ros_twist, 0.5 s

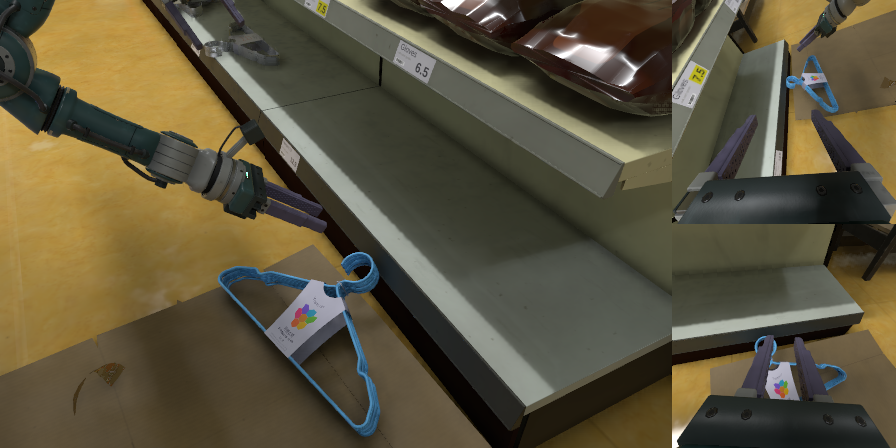R 214 -311 282, 81 -20 -56, -27 -96 -4, 30. L 207 91 446, 27 -74 -61, -95 -11 -29, 80. Camera -65 -935 785, 36 71 -60, 89 -45 0

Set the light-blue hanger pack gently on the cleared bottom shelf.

right_twist: {linear: {x: -0.037, y: -0.025, z: -0.041}, angular: {x: 0.29, y: -0.17, z: -0.60}}
right_gripper: {position: 0.030}
left_twist: {linear: {x: 0.000, y: 0.000, z: 0.000}, angular: {x: 0.00, y: 0.00, z: 0.00}}
left_gripper: {position: 0.080}
